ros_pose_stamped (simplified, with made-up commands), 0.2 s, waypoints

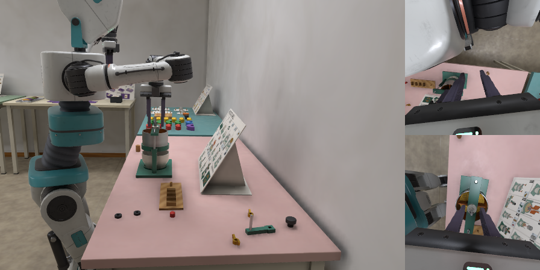R 360 -42 210, 0 0 -100, 93 -36 0, 44. L 207 160 387, 0 1 -100, 10 99 1, 46. Base. Camera -62 -1310 474, 45 87 -23, 89 -45 4
right_pose: {position: {x: 0.3599, y: -0.0423, z: 0.2102}, orientation: {x: -0.824, y: -0.567, z: 0.001, w: 0.001}}
right_gripper: {position: 0.0441}
left_pose: {position: {x: 0.2074, y: 0.1604, z: 0.3867}, orientation: {x: -0.052, y: -0.999, z: -0.003, w: 0.000}}
left_gripper: {position: 0.0460}
base: {forward: 0.0000, left: 0.0000, turn_left: 0.000}

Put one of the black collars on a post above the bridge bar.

right_pose: {position: {x: 0.3601, y: -0.0421, z: 0.2406}, orientation: {x: -0.823, y: -0.567, z: 0.001, w: 0.001}}
left_pose: {position: {x: 0.2072, y: 0.1603, z: 0.3866}, orientation: {x: -0.052, y: -0.999, z: -0.003, w: 0.000}}
